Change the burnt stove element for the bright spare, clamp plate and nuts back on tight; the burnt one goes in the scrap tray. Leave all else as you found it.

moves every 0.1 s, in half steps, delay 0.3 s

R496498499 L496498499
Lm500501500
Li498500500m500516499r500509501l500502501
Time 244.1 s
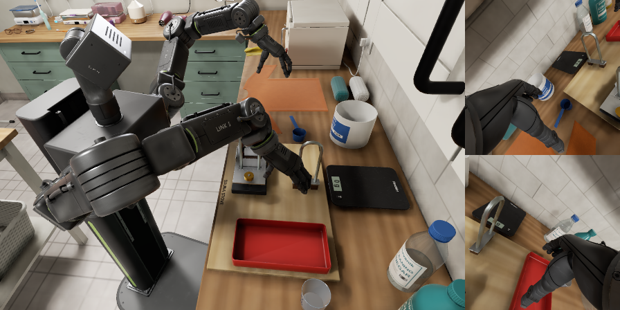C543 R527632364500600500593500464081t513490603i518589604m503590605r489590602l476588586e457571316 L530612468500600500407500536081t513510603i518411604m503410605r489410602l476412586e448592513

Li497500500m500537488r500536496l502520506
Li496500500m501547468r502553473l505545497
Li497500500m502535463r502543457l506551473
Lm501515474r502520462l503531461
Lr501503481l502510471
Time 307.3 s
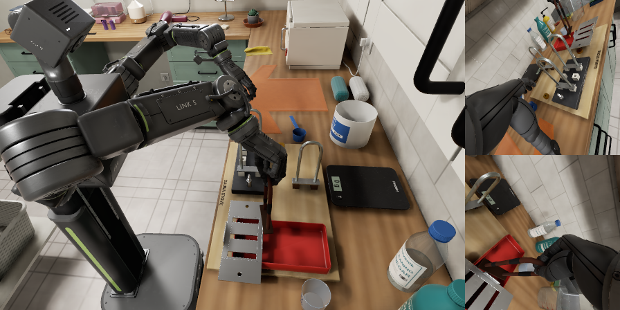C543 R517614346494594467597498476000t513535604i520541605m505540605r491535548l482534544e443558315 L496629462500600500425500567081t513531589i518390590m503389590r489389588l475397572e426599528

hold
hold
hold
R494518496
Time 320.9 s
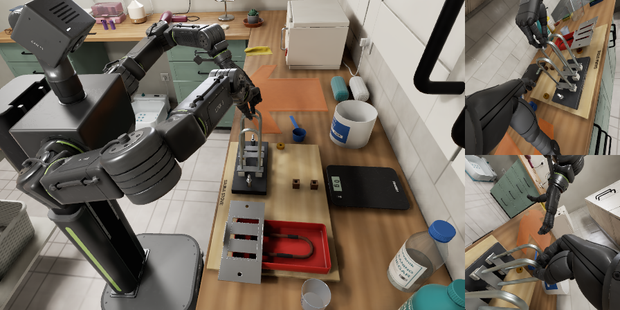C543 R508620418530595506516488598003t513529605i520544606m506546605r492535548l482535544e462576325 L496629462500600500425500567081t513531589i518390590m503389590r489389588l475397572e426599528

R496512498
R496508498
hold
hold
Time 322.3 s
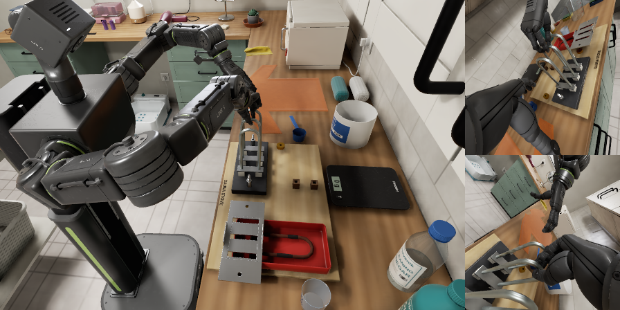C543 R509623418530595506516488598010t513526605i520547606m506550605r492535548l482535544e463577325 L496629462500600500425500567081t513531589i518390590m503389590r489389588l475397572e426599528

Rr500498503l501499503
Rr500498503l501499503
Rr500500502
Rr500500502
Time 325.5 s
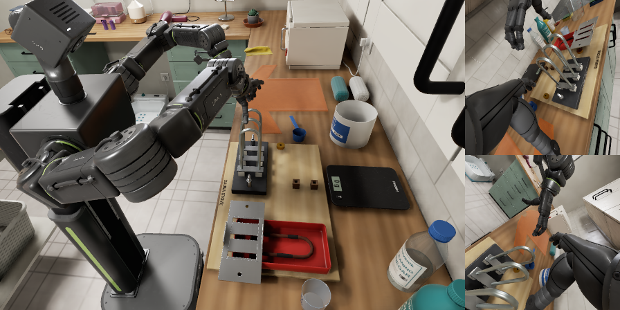C543 R508613415529595505520489597081t512469589i518610589m504610591r490611588l474605570e459573321 L496629462500600500425500567081t513531589i518390590m503389590r489389588l475397572e426599528

R485496383501544510500e440490429 L498428404502478500500
R487496383501544512500e440494433 L500432392500478500500
R487496381501544512500e440500435 L499446382500478500500
R487496381501542512500e440506439 L499464374500482498500
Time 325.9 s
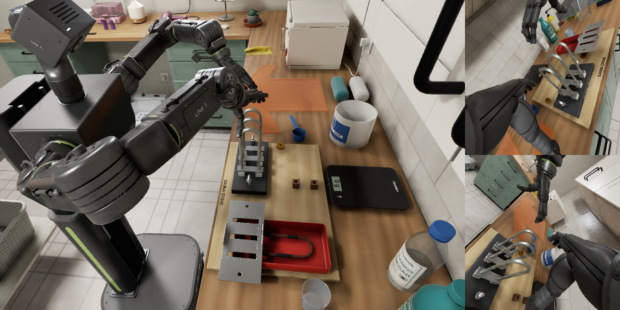C543 R506613397525597500543490590081t512469589i518610589m504611591r490611588l474605569e449570308 L496621452500600500420500560081t513531589i518390590m503389590r489389588l475397572e434590523

R485496381499542512500e440510441 L496480370500484498500
R485498381499544512500e443514447 L496492368500486498500
R485502383501544510500e443520449 L496496368498486500500
R487510385501544510500e445526451 L496500370498486500500
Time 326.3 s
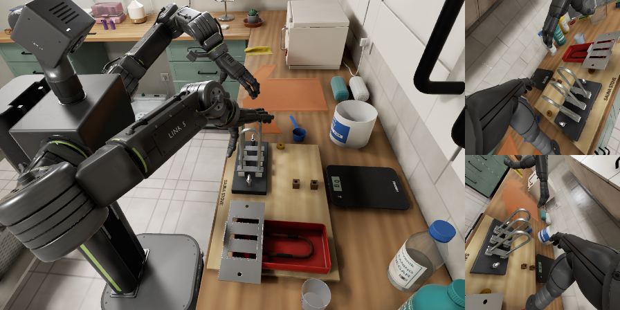C543 R504612376517598495565492575081t512469589i518610589m504611591r490611588l474605569e438570297 L497612431500600501413499550081t513531589i518390590m503389590r489389588l475397572e447576509

R488524391502544508500e447534453 L496500370498486500500
R486540395504544506500e449542455 L496500370498486498500
R484560403506544502500 L498506372498486498500
R485578411508542498500 L501518376498486496500e526476368
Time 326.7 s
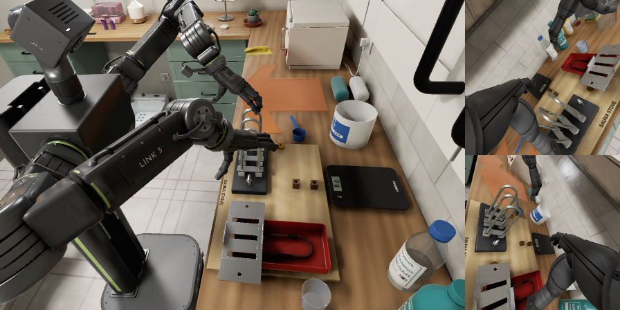C543 R502613355509599493583496555081t512469589i518610589m504611591r490611588l474605569e428575288 L496611408499600501409499542081t513531589i518390590m503389590r489389588l475397572e458567489

R485590419510542495500e455582457 L506546391498488494500e523490380
R485598423510542493500e456592461 L511576413498490492500e524508398
R484600427510540493500e454590469 L516600437495492490500e529530418
R486600431508538496500 L519614453495494490500e532544430
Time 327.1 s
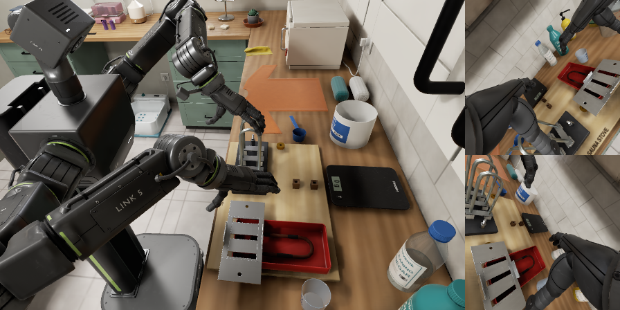C543 R499624338507600496595495532081t512469589i518610589m504611591r490611588l474605569e418586280 L497613385500600501406500534081t513531589i518390590m503389590r489389588l475397572e464562466

R487598447506530496500 L518618461495494490500e532552436
R490594469504520498500 L516618465495496490500e530558438
R493586484 L512612473495496490500e527560446
R498574496 L509606485e524558459
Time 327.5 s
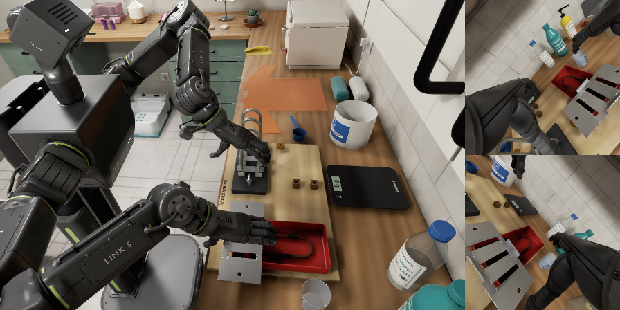C543 R497642325509600500599491507081t512469589i518610589m503611591r490611588l474605569e411600275 L500631373505600499404505529081t513531589i518390590m503389590r489389588l475397572e469568452

R498552500e508516500 L504592496
R498526504 L500578502e521554485
L498554502e518546493
L498528504e512530499
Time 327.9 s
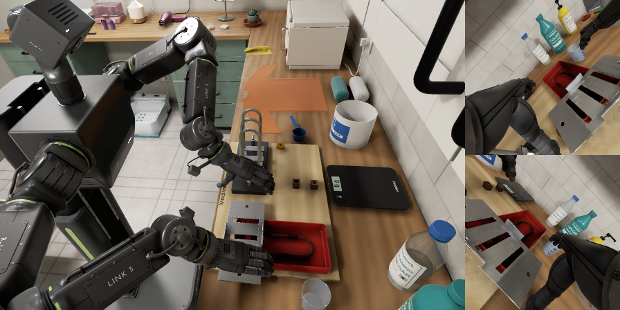C543 R497657321510599501599490501081t512469589i518610589m504611591r490611588l474605569e410604274 L502650368510599497404510527081t513531589i518390590m503389590r489389588l475397572e473578444

hold
hold
hold
hold
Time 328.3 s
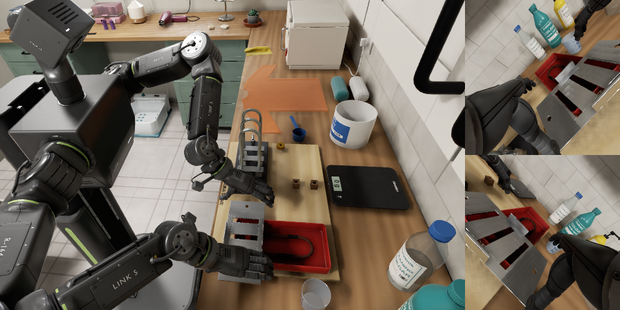C543 R496659322510599501599490501081t512469589i518610589m504611591r490611588l474605569e410604274 L502659368510599497404510527081t513531589i518390590m503389590r489389588l475397572e475583444

hold
R498498504 L498498504
R500498506 L498498508
hold
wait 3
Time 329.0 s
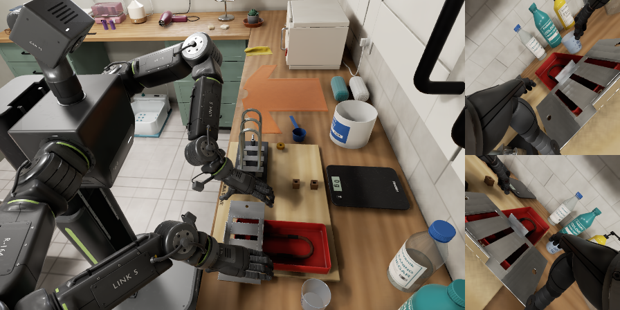C543 R497659322510599501599490501081t512469589i518610589m504611591r490611588l474605569e411604274 L502659369510599497404510527081t513531589i518390590m503389590r489389588l475397572e475583445

R496514502t500503503i500497503m500497503r500496503l501498503 L498516502t500497503i500505503m500503503r500503503l501504504
R496530502t500504505i500495505m500495505r500495504l501496505e504514500 L496534502t500495505i500506505m500505505r500505504l502505506e510536497
R496542502r500495504l501497504 L496546502r500505504l501505505e516556503
R498542502t500503503i500495504m500495504r500495504l501496504 L498544502i500504504m500505504r500505504l500505504
R498528502i500494504m500494504r500495504l501496504 L498530502t500498501i500506504m500506504r500504504l500504504
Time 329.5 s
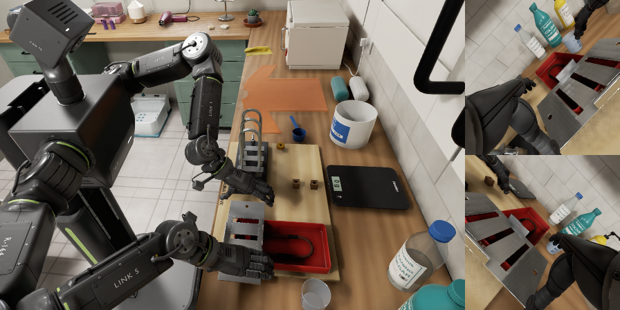C543 R497661322510599500599490501081t512470590i518609591m504609592r490609590l474604571e411605275 L502661369510599497404510527081t513530590i518392592m503391592r489391589l475399575e476585444

Rt500502501i500494504m500494504r500495504l501496504 Lt500498501i500507505m500506504r500505504l500504504
Rt501500500i500495504m500495504r500495503l501497503 Lt500501500i500507505m500505504r500505504l500505504
Rt500497497i500495503m500495503r500494503l500496503 L498500502t500502498i500501500m500505503r500506504
R498500502t500497497i500494503m500495503r500495503l500496504 Lm500505503r500506504l500506504
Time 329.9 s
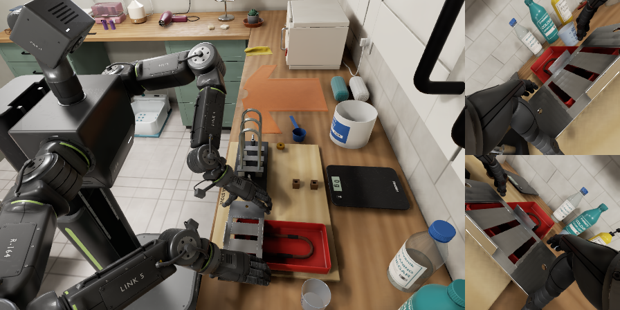C543 R497667322510599500599490501081t512474594i518602596m504602598r490602595l476599576e412606275 L502667369510599497404510527081t513526594i517399597m503398598r489397594l476405581e478592445

Ri500498501m500494503r500496503l500496504 Lm500506503r500507503l500505503
Rm500495503r500496503l500495504 Lm500505503r500507503
Rm500495502r500495503 Lm500505503r500506502l500503502
Rm500495502r500494502l500494504 Lm500500499r500499500l500496498
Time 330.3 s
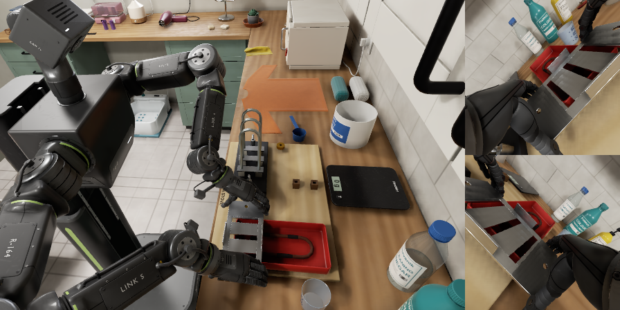C543 R496667322510599501599490501081t513471591i518597600m504596602r490596599l476595581e413606275 L502668369510599497404510527081t513529591i517400598m503404602r489404599l476412586e478592445

Rt500503502i500496501m500499500r500496501l500497502 Lt500492506i500504502m500502500r501500500
Rt500511507i500492503m500497500r500498500 Lt500484510i500509504m500504500r500502501
Rt500519510i499488504m500494500 Lt500480510i500512504m500507501r500505501
Rt499520509i499487504m500493501r500496501 Li500511504m500508501
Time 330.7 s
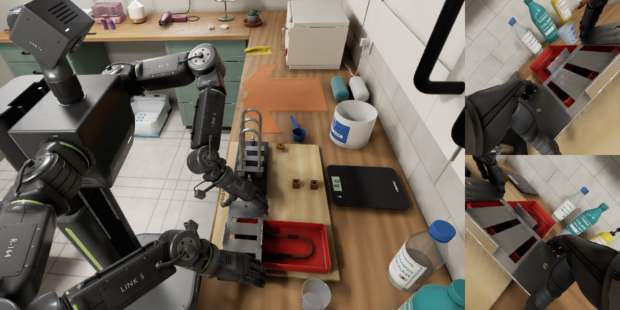C543 R496667322510599501599490501081t513471591i518597600m504591604r490591602l476589585e412606275 L502668369510599497404510527081t513529591i517401598m503407603r489407601l476414587e478592445

Rt499514506i500483506m500489502r500492502l500499501 Lt499483505i500516505m500513502r500504501l500502501
Rt499514505i500481506m500487502r500491502l500497502 Lt499484505i500517506m500513503r500508502l500503502
Rt498513504 Lt499485504m500513502r500509502
Rm500489501 Li500518506
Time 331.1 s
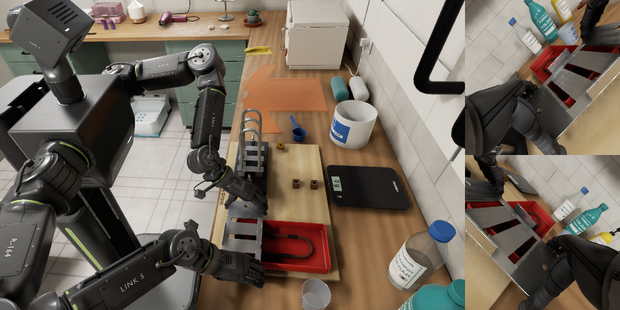C543 R496667322510599500599490501081t514484599i517594601m503589604r490590601l476588586e413606275 L502667369510599497404510527081t513517600i517405600m503410604r489409601l476412585e478592445

R498500502t498513504 L498500502t498486504
R500488502 L498488502
R500472502t497512503i500480505 L498472502
R498458502 L498458502t497487503r501508502
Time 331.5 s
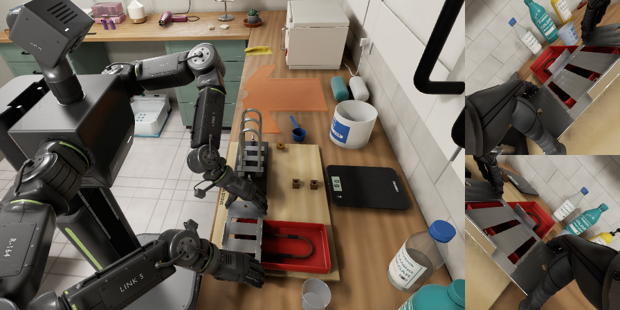C543 R496667322510599501599490501081t513483600i517594601m503589605r489588602l476585588e412606275 L502667369510600497404510527081t514516600i517405601m503411605r489411601l476415587e478592445

R496452502t496511503 L496454502
R496464502 L496466502t496488503m501513501
hold
hold
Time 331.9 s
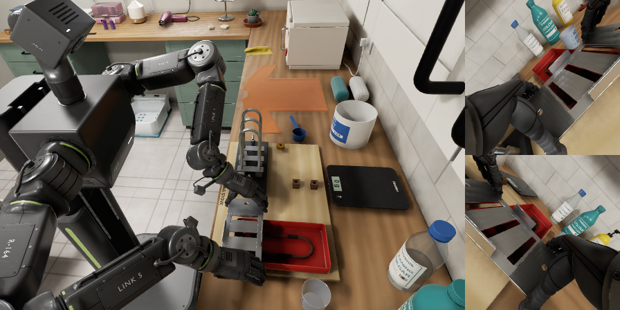C543 R497662322510599501599490501081t513482600i517594602m503588605r489588602l476585588e411606274 L502662369510599497404510527081t514516600i517405601m503411605r489411602l476415587e477589446

hold
Rm501488501r501491502
R496494502 L496492502
R496474502 L496474502502500500500
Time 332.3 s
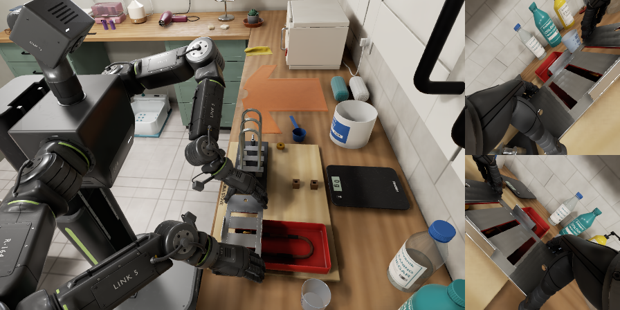C543 R497660322510599501599490501081t513482600i517594602m503588605r489588602l476585588e411605274 L503660369510599497404510527081t514517600i517405601m503411605r489411602l476415587e477588447

R498450504500500502500 L498448504i500518505m501514501r501509502e490468505
R499422510 L499420510502498502500e485452515
R499402520 L499400518e482442527
R502394538500500502500 L502394536e479440545
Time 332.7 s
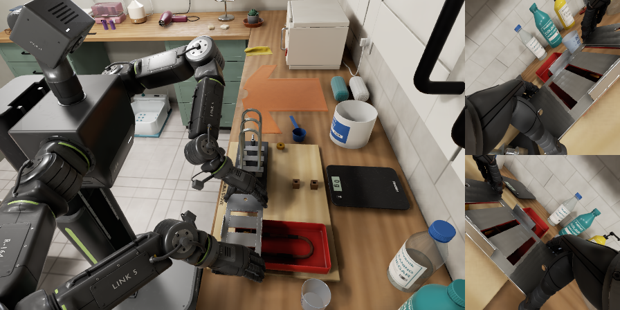C543 R497656322510599501599490501081t513482600i517593602m504588605r490588602l476585588e410605274 L502656369510599498404510527081t514517600i517405601m503411605r489411602l476415587e476585447

R505396554 L505396554502500502500
R508402568t497511503i501480505m500487502r500491502 L506402568
R508404574 L506404574i500519505r501510502
R509408578e560436533 L507408578
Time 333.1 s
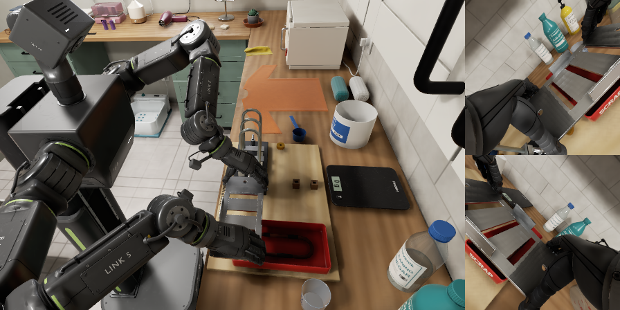C543 R497639327509600501600491501081t513481600i517593602m504588605r490588602l476585588e414599275 L503639374509600498404509526081t514517600i517405601m504411605r490411602l476415587e473575454

R507412584500498500500e560432539 L507412582500498500500
R507426592e565430548 L507426590
R510442602e566424558 L510442602
R513464611e568422570 L513462611
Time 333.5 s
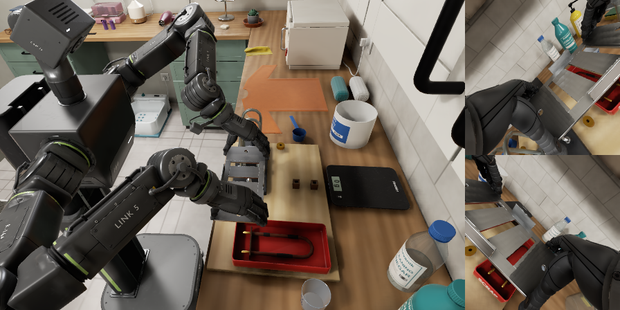C543 R499623340509600501600491502081t513481600i518593602m503588606r489588602l476585588e424589280 L504623387508600498404508526081t514517600i517406601m504411605r490411602l476415587e468569469

R513480617e569426578 L513480617
R513492619e563426588 L513492619
R511498620e562436595 L513500619
R511500620e562448599 L513502617
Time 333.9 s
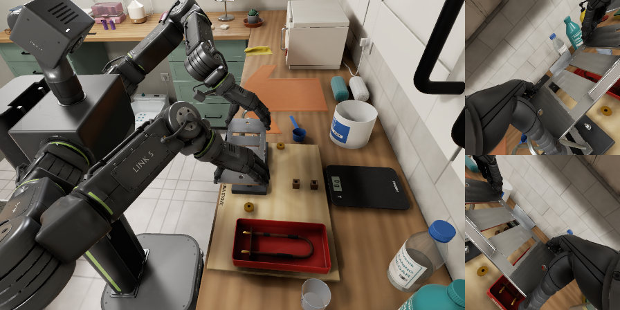C543 R502615358509600501600491502081t513481600i518593602m503588606r489588602l476585588e435576292 L507615405508600498404508526081t514517600i517406601m504411605r490411602l476415587e461569486

R511500618e562464601 L513502617
R513502615e558474601 L513502615
R510506608e552484595 L510506608
R507518578e540496570 L507520578
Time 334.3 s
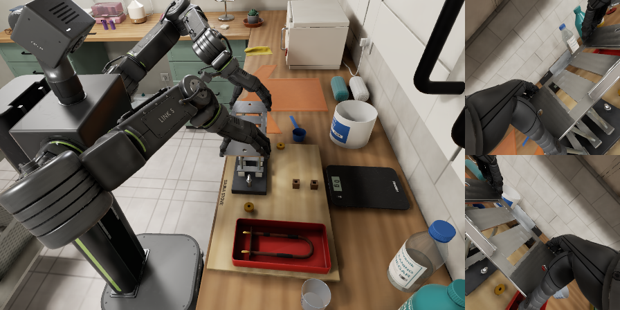C543 R504615379509600501600491502081t513481599i518593602m503588606r489588603l476585588e446566308 L509615426508600498404508526081t514517600i517406601m503411605r490411602l476415587e453575503

R503530544e529506542 L503530544
R499526516e515508519 L501528516
R498514500 Lt496487503i501518505m501514502r501509502
hold
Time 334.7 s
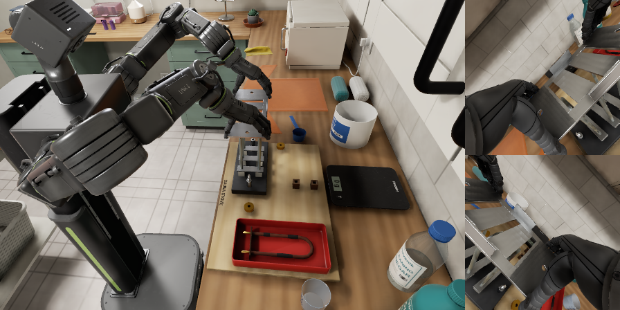C543 R506618394509600501600491502081t513481599i518593602m503588606r489588603l476585588e453564322 L511618441508600498404508526081t514517600i517406601m503411605r490411602l476415587e446581513

L496500498
hold
R498498500
R498502498 L498502496500500500500
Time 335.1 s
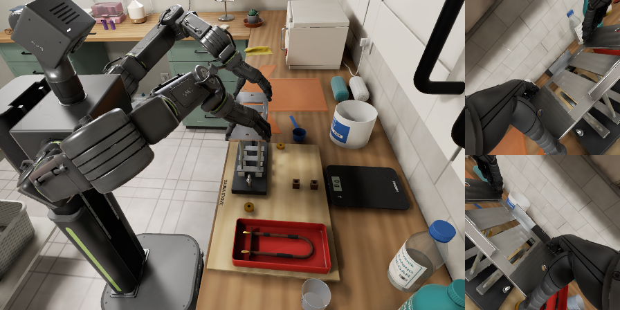C543 R506620395509600501600491502081t513481600i518593602m503588606r489588603l476585588e454565322 L511620441508600498404508526081t514517600i518406601m504411606r490411602l476415587e446582513

R498504496498500502500 L498508494
R498508494 L498512494498500502500
R498510496 L498512496
R498512498 L498512498
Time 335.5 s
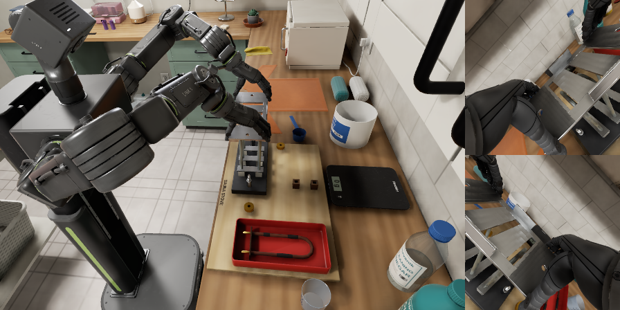C543 R506621395508600501600492502081t513481600i518593602m503588606r489588603l476585588e454565322 L511621442508600498404508525081t514517600i518406601m504411606r490411602l476415587e446583513

R498512498 L496512498
R498512498 L496512498
R496512498 L496512496
R496510498 L498510498
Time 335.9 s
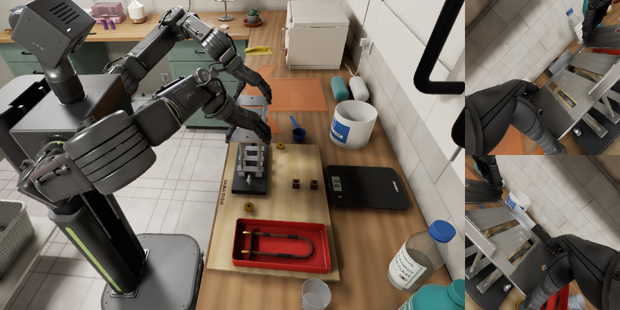C543 R506623394508600501600492502081t513481600i518593602m503588606r489588603l476585588e455566322 L511623441507600497404508525081t514517600i518406601m504411606r490411602l476415587e446584514

hold
Rt497512503i500479505m501488501r501492502
hold
hold
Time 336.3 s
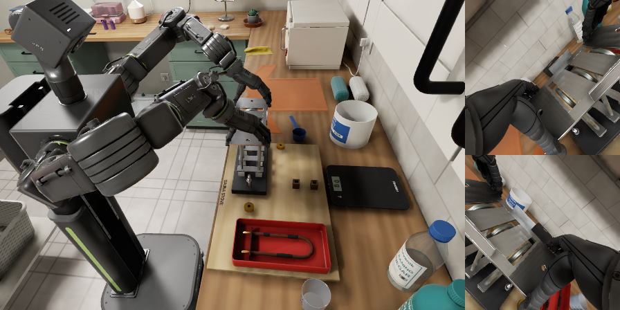C543 R506625394508600501600492502081t513481600i518593602m503588606r489588603l476585588e455567322 L511625441507600497404508525081t514517600i518406601m504411606r490411602l476415587e447585514

hold
L496498496
R498500496r501493502 L496498494
L496498492
hold
R496498498
hold
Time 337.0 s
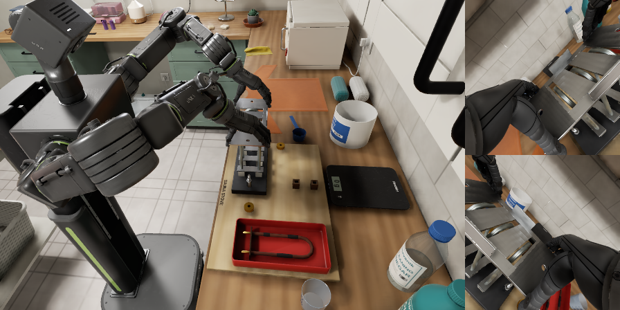C543 R506625394508600501600492502081t514482600i518593602m504588606r490588603l476585588e455567322 L511626441507600497403507525081t514517600i518406601m504411606r490411602l476415587e447584514

hold
R498500500 L498500498
R498514500 L498514498
R498532500 L498532498t497487503i500519505m500514501r500508502e504506500
R498552500 L498552498
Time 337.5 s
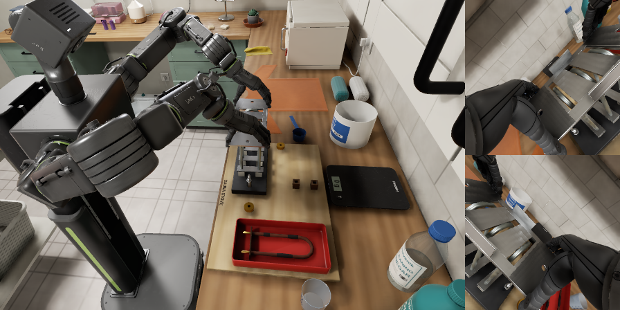C543 R506626394508600501600492502081t514482600i518593602m504588606r490588603l476585588e455567322 L511626441507600497403507525081t514517600i518406601m504411606r490411602l476415587e447584514

R498566500e521526509 L498566498
R496578498e525532511 L496578498
R496586500e529540512 L496584498
R496588500e529544512 L496588498
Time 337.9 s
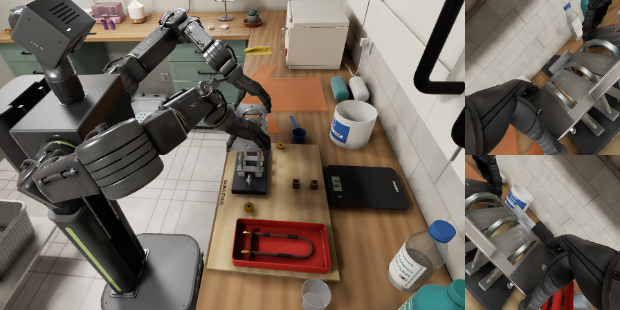C543 R506633394508600501600492502081t514482600i518593602m504588606r490588603l476585588e458570323 L511633441507600497404507525081t514517600i518406601m503411606r489411602l476415587e448587514

R496586500e529546512 L496586498
R496574498e523540513 L496574498
R496560498 L498558498
R498536498 L498536498
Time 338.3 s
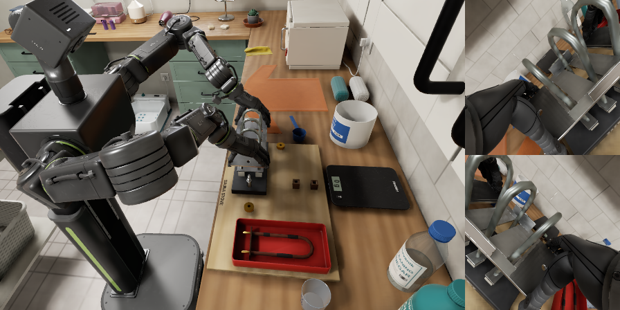C543 R506649394508600501600492502081t514482600i518593602m504588606r490588603l476585588e462577325 L511649441507600497404507525081t514517600i517406601m503411606r489411602l476415587e450592514

hold
hold
hold
hold
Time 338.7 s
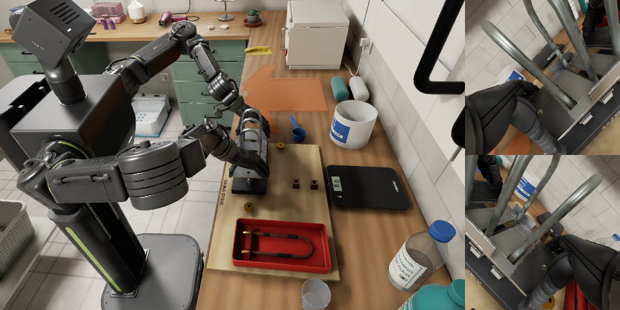C543 R506657394508600501600492502081t514482600i518593602m504588606r490588603l476585588e465582326 L511657441507600497404507525081t514517600i518406601m503411606r489411602l476415587e452596514

R498500500 L498498498502500498500
R498504500 L498502498t496487503i500520505r501507502
R498508500 L498506498
R496510498 L498510498
R496512498 L498510498
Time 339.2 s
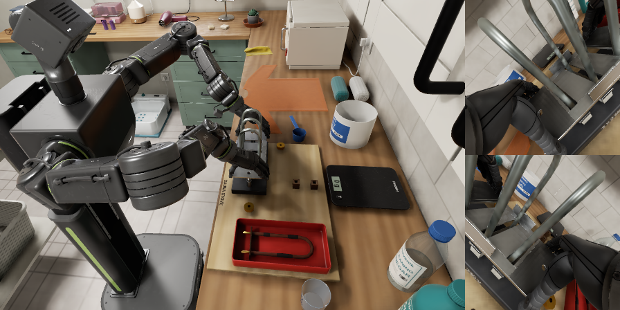C543 R506657394508600501600492502081t514482600i518593602m504588606r490588603l476585588e465582326 L511657441507600498404508525081t514517600i517406601m503411606r489411602l476415587e452596513

R496512498 L498512496
R498512498 L498512498
R498512500 L498512498
R498512500 L498512498
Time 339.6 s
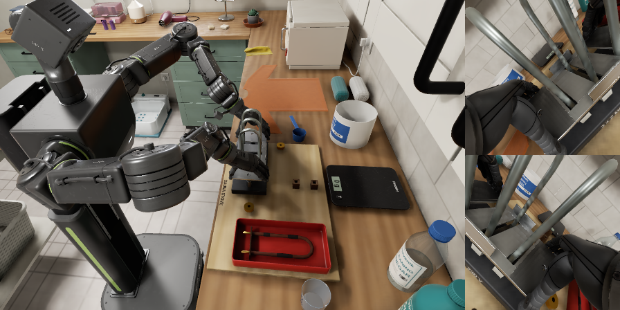C543 R506660394508600501600492502081t514482600i518593602m504588606r490588603l476585588e466583326 L511659441507600498404508525081t514517600i517406601m503411606r489411603l476415587e452597513

R498512500 L498512498
R498512498 L498512498
R498512498 L498510498
R498512498 L498510498
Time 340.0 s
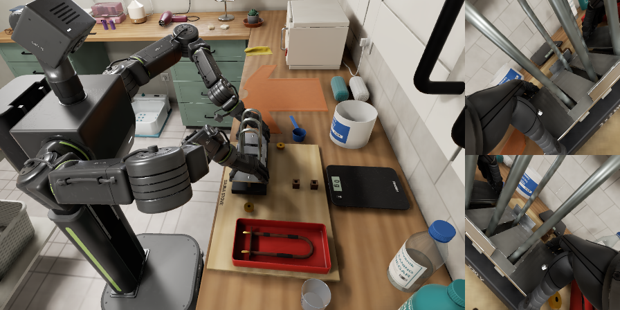C543 R506662394508600501600492502081t514482600i518593602m504588606r490588603l476585588e466585327 L511662441507600498404508525081t514517600i517406601m503411606r489411603l476415587e453598513

L498506498
hold
R498498498500500500500 L498496498
hold
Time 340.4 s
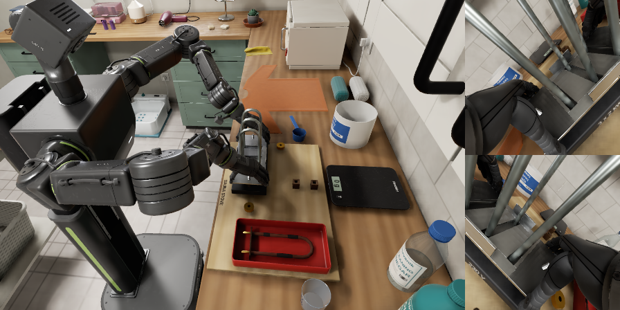C543 R506664394508600501600492502081t514482600i518593602m504588606r490588603l476585588e467586327 L512664441508600498404508525081t514517600i517406601m503411606r489411603l476415587e453600513

hold
L498498498
hold
hold
Rt498508503i500487504m500493501r500496501 Lt498491503i500512504m501508501r501504501
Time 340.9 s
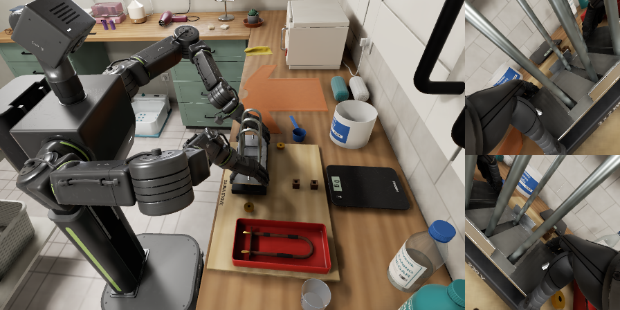C543 R506664394508600501600492502081t514482600i518593602m504588606r490588603l476585588e467587327 L512664441508600498404508525081t514517600i517406601m503411606r489411603l476415587e453600513

Rt500501500i500498501m500499500r500499500 Lt500499501i500502501m500501501r500501500
Rt500499500i500501500m500501500r500501500l500501500 Lt500501500i500499500m500499500r500499500l500499500
Rt500499499i500501499m500501499r500501499l500501499 Lt500501499i500499499m500499499r500499499l500499499
Rt499499499i500501499m500502499r500502499l500502499 Lt499501499i500499499m500499499r500498499l500498499
Rt497499499i500501499m500502499r500502498l500503498 Lt500501498i500499498m500498498r500498498l500497498
Rt499495496i500507495m500510493r500510494l500508495 Lt499505496i500493495m500490493r500490494l500492495
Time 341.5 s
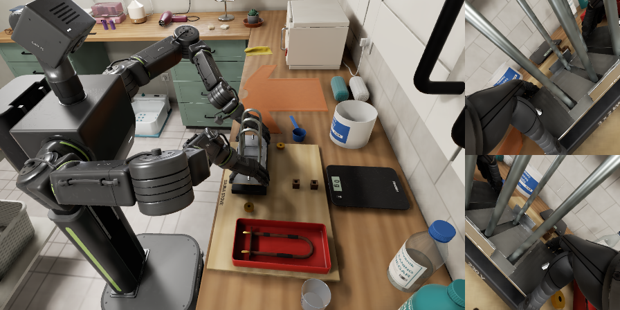C543 R506664394508600501600492502081t514479599i518596601m504590606r490590603l476584588e467587327 L512664441508600498404508525081t514520599i517403600m503409606r489409602l476415588e453600513

Rt497490490i500511491m500515489r500517489l498518485 Lt497510491i500488491m500482486r500484489l498482485
Rt500490489i500512490m500516488r500514491 Lt499510492i500489492m500487490r500487491
Rt500495494r500509493 Lt500505495m500490492r500491493
Ri500504497m500506496r500505495 Lt501502498m500496497r500495496l499496495
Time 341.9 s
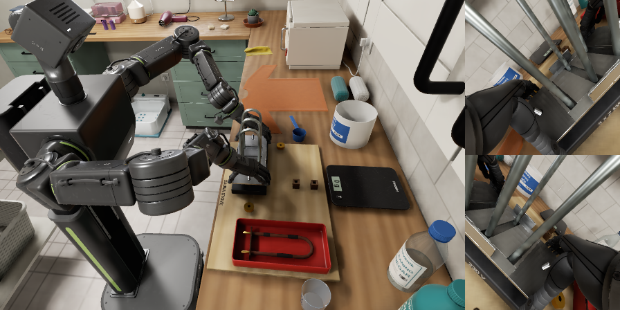C543 R506664394508600501600492502081t512474594i518602596m504600599r490600596l476593583e467586327 L511664441508600498404508525081t513526595i517397595m503399598r489399596l476407582e453599513

Rm500502498l499504495 Li500499499l499497496
Rt501500501r500502498
Lr500499499
hold
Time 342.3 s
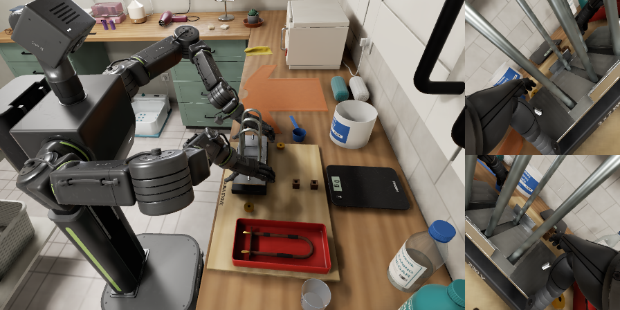C543 R506664394508600501600492502081t512469588i518610589m503610591r490610588l474603573e467586327 L512664441508600498404508525081t513531589i517390590m503390591r489390589l474396572e453599513

Ll500499499
R498494500 L498494498
R496478500 L498478498
R496462498 L498460498
R498446498 L496444498
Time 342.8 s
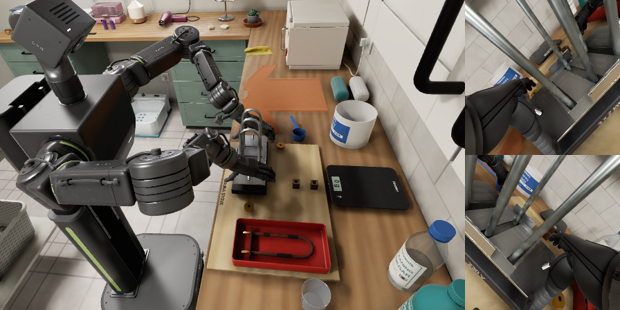C543 R506664394508600501600492502081t513469589i518610589m503610591r490611588l474605570e467586327 L512664441508600498404508525081t513532589i518390590m503389591r489389588l474395570e453599513

R498440498 L496440498
R498444498e484466493 L496444498
R498456498 L498456498
R498472498 L498474498
